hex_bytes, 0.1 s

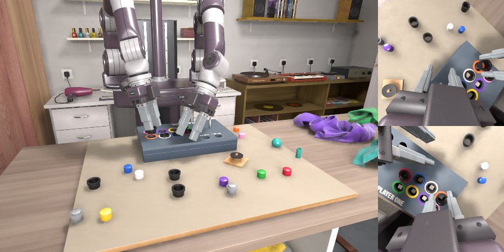R -112 252 700, 23 97 -12, -47 0 -88, 30. L -5 265 657, -38 85 -36, -75 -5 66, 42. Base. Camera 353, 0 34 94, 100 0 0

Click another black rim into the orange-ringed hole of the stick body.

7EF7F481B8078007E0FFF8857818708667BE7558D4800800800
